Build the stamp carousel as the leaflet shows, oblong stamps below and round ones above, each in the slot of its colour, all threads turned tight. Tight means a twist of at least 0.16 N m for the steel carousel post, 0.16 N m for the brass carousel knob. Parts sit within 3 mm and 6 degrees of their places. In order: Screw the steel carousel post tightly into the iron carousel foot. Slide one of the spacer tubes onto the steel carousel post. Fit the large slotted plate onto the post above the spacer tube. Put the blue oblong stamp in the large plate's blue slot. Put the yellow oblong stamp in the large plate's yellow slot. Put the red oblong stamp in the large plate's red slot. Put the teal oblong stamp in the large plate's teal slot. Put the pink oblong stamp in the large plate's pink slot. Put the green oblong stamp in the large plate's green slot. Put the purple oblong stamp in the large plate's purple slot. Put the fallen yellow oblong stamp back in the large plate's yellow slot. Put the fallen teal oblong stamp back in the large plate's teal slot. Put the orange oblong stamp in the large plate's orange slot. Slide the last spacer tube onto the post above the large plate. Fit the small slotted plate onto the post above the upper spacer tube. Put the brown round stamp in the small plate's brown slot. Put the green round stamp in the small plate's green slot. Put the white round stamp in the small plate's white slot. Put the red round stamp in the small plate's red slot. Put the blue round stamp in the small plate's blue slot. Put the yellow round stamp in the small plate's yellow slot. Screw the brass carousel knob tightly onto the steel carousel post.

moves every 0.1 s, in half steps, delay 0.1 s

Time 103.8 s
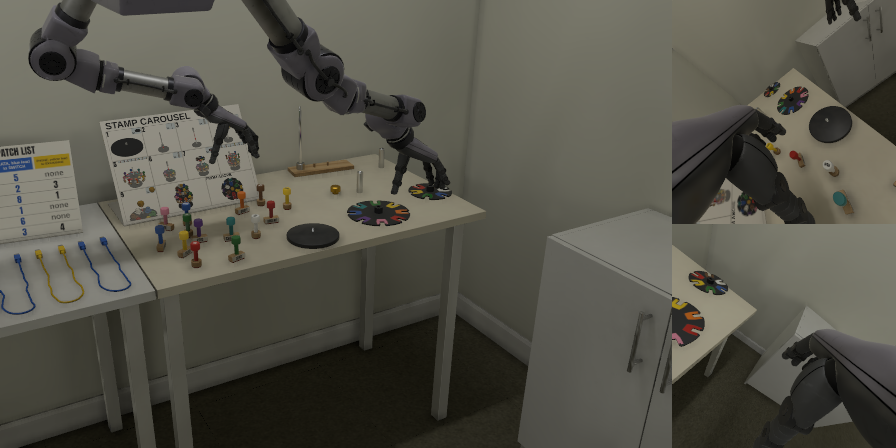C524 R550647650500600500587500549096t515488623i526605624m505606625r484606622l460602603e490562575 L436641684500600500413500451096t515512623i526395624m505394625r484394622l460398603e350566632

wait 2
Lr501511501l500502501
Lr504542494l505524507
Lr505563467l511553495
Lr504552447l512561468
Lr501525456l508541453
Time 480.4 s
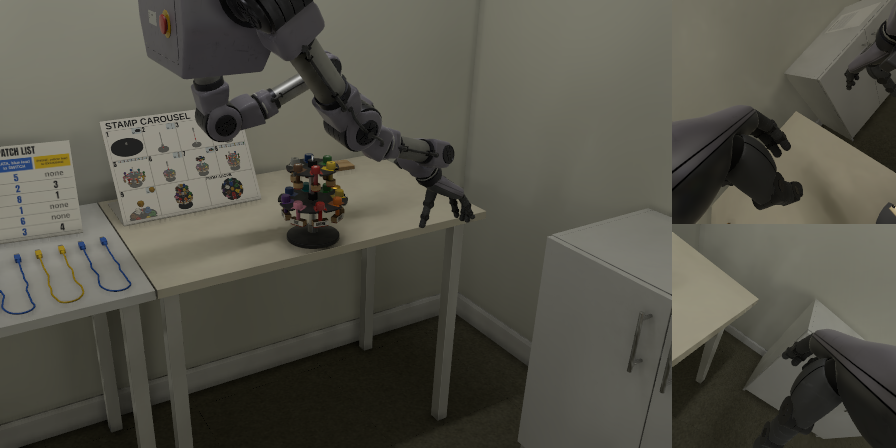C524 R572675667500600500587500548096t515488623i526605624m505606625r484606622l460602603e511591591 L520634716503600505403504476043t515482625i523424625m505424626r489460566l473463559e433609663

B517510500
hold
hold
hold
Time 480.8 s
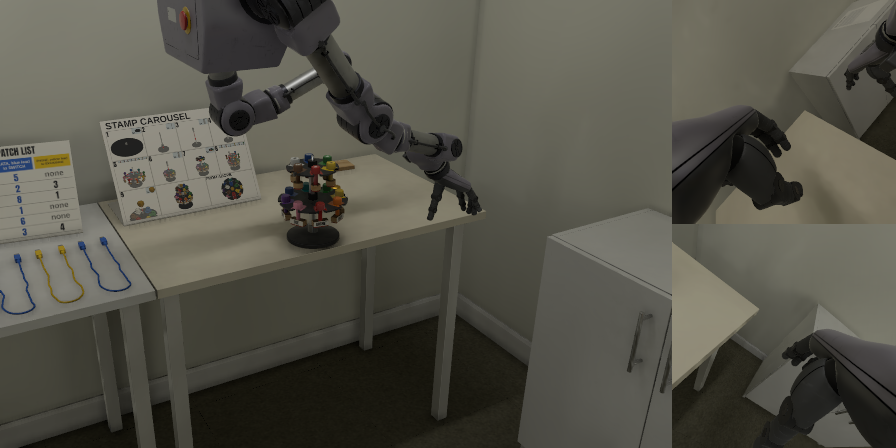C524 R577675676500600500587500549096t515488623i526605624m505606625r484606622l460602603e516591600 L525634725503600505403504476043t515482625i523424625m505424626r489460566l473463559e438609671

hold
hold
hold
L491518515500496500500
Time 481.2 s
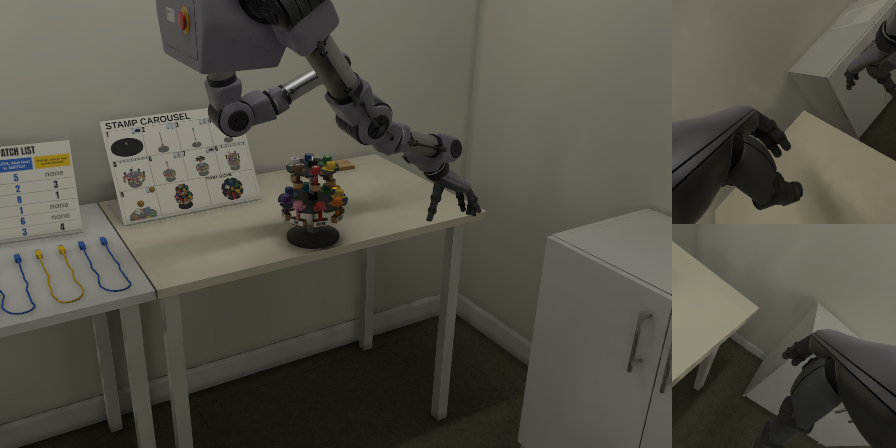C524 R576676674500600500587500548096t515488623i526605624m505606625r484606622l460602603e516591599 L525634723503600505403504476043t515482625i523424625m505424626r489460566l473463559e438609671

L482536535498490501500
L471552552498484501500
L468564561498482501500
L465570565497482499500
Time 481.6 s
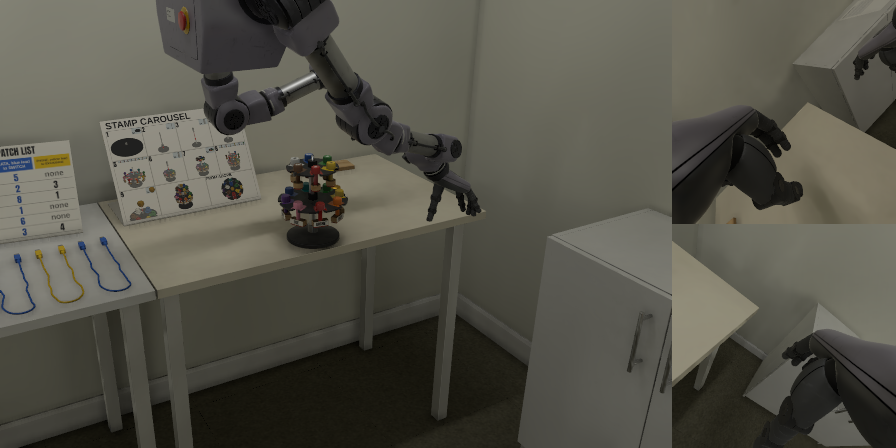C524 R576676675500600500587500548096t515488623i526605624m505606625r484606622l460602603e516591599 L521641730502600504405503470043t515482625i523424625m505424626r489460566l473463559e434609675

L464570566497480499500
L464568566500480500500
L464570566500480500500
L465568568500480500500
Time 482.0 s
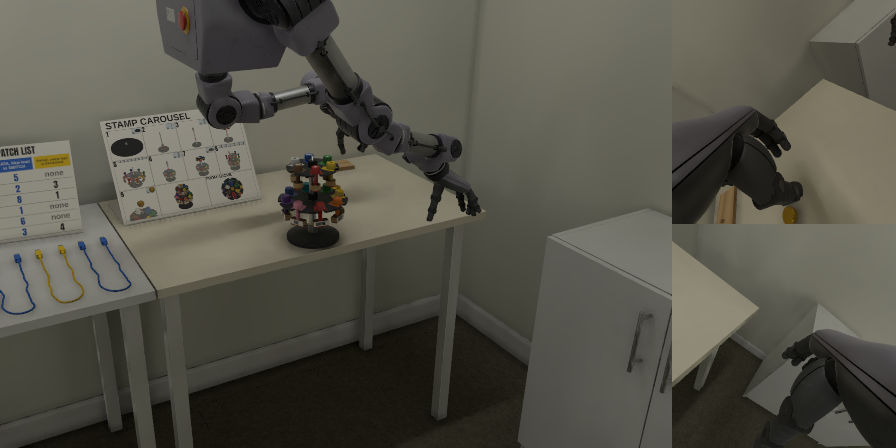C524 R576676675500600500587500548096t515488623i526605624m505606625r484606622l460602603e516591599 L514655744501600502410502457043t515482625i523424625m505424626r489460566l473463559e429606682

L465570568498480501500
L465566565498480501500
L468564561498482501500
L474554552500484500500
